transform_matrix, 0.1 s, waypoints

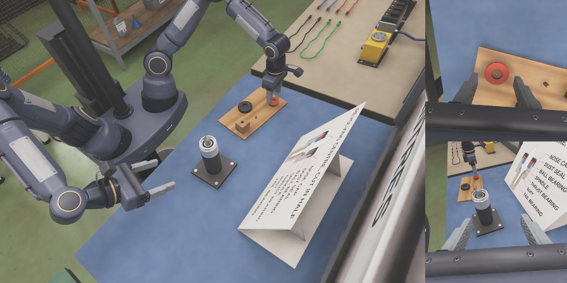R 467 -183 244, 24 86 -45, 96 -27 0, 80. L 482 384 55, 0 0 -100, -1 -100 0, 58. Base. Camera 850 -328 832, -45 41 -79, 79 60 -14
right matrix: 0.124 0.964 0.235 0.467 0.437 -0.266 0.859 -0.183 0.891 -0.004 -0.455 0.244; gripper: 0.080
left matrix: 1.000 -0.007 -0.002 0.482 -0.007 -1.000 0.001 0.384 -0.002 -0.001 -1.000 0.055; gripper: 0.058
base: 0.000 0.000 0.000

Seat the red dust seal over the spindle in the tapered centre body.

right matrix: 0.125 0.964 0.236 0.467 0.441 -0.267 0.857 -0.184 0.889 -0.003 -0.458 0.244
left matrix: 1.000 0.001 -0.003 0.483 0.001 -1.000 -0.005 0.384 -0.003 0.005 -1.000 0.044
base: 0.001 -0.001 0.001
